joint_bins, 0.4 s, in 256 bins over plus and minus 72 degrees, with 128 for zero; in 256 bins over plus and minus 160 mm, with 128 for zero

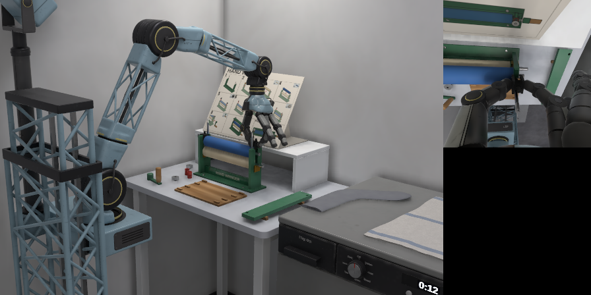R joints 6 22 0 90 -6 74 85, 699 -97 192, -10 -8 -99, 1 -100 8, 18, tips 0 -21 176, 30 112 167, 0 21 178, -30 112 167. Torso joints 288. Camera -938 -1503 754, 69 67 -26, 70 -72 0

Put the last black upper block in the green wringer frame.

128 128 128 127 128 129 128 6 128 128 128 128 120 133 128 129 128 128 120 133 128
